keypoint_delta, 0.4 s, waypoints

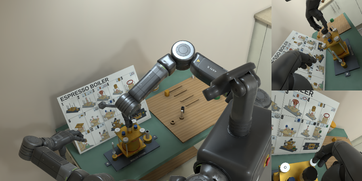R -93 1063 1006, -3 100 0, 10 0 99, 39, tips 15 20 124, 24 74 125, 6 73 125, -10 40 65, -21 39 58. L -319 1073 856, 19 96 22, -61 28 -74, 96, tips 15 12 123, 21 -106 124, 4 -106 125, -13 -107 122, -28 -104 102. Base. Camera 1281, -4 66 75, 100 6 0

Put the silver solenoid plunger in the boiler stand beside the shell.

R500491500500500503499500494t500500500i500500500m500501500r500500501l501500502 L500500500 B500500500
